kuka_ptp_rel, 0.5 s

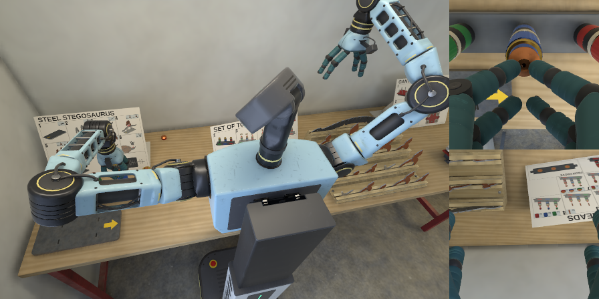R joints 7 140 24 86 144 -115 -73, 327 -341 532, 0 0 -100, 0 100 0, 112, tips 19 -66 131, 19 66 131, -19 66 131, -19 -66 131. L joints 43 119 -54 122 -76 73 -82, 298 476 177, 0 0 -100, 1 -100 0, 6, tips 18 11 132, 19 -11 132, -19 -10 131, -19 10 131. Torso joints 777. Base. Camera -313 217 922, 66 -17 -74, -20 -98 5

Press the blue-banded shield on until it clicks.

R: PTP_REL {A1 0.04, A2 -0.04, A3 -0.02, A4 0.06, A5 -0.01, A6 0.01, A7 0.02}
L: PTP_REL {A1 0.34, A2 0.35, A3 0.79, A4 -0.04, A5 0.69, A6 0.96, A7 -0.19}
L: GRIP(3.9)
L: SET_thumb({thumb_x 0.1, thumb_y -0.9, thumb_z -1.0})
L: SET_index({index_x 0.0, index_y 1.3, index_z -1.2})
